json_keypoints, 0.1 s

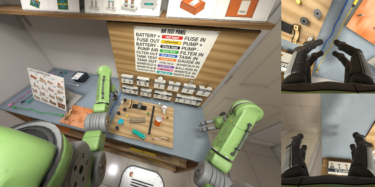R 447 -369 149, 11 -6 -99, -8 99 -6, 126, tips 18 -74 147, 18 74 147, -18 74 147, -18 -74 147. L 547 363 137, 0 5 -100, -43 90 4, 27, tips 18 22 147, 18 -21 146, -18 -21 146, -18 21 146. Base. Camera 110 18 748, 65 15 -74, 23 -97 0
{"right": {"points": [434.0, -362.2, 268.6, 452.6, -441.5, 154.1, 441.1, -296.1, 144.8], "thumb": [18.4, -73.9, 146.7], "index": [18.4, 73.7, 146.7], "middle": [-18.4, 73.7, 146.7], "ring": [-18.4, -73.7, 146.7]}, "left": {"points": [547.4, 357.0, 256.9, 537.4, 383.9, 138.1, 557.5, 341.3, 136.1], "thumb": [18.4, 21.7, 146.5], "index": [18.4, -21.5, 146.4], "middle": [-18.4, -20.8, 146.1], "ring": [-18.4, 20.6, 146.3]}, "base": [0.0, 0.0, 0.000]}

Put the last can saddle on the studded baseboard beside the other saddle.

{"right": {"points": [433.9, -362.5, 268.2, 452.5, -441.6, 153.7, 440.9, -296.3, 144.5], "index": [18.4, 73.6, 146.7], "middle": [-18.4, 73.6, 146.7], "ring": [-18.4, -73.6, 146.7]}, "left": {"points": [574.8, 305.2, 248.2, 568.7, 330.2, 128.7, 581.3, 284.7, 127.9], "thumb": [18.4, 22.1, 146.7], "index": [18.4, -21.1, 146.2], "middle": [-18.4, -21.9, 146.3], "ring": [-18.4, 21.7, 146.4]}, "base": [-0.1, 0.1, 0.000]}
